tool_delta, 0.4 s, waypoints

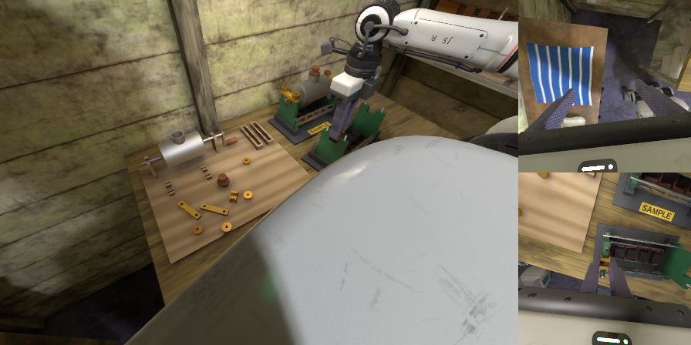R 216 382 467, -1 100 0, 75 0 66, 19. L -561 234 -88, 0 100 0, 69 0 72, 128. Base. Head -46 50. Camera 529, 0 77 64, 100 0 0

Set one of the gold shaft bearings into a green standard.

R499499509500500500491 L500500500 B500500500
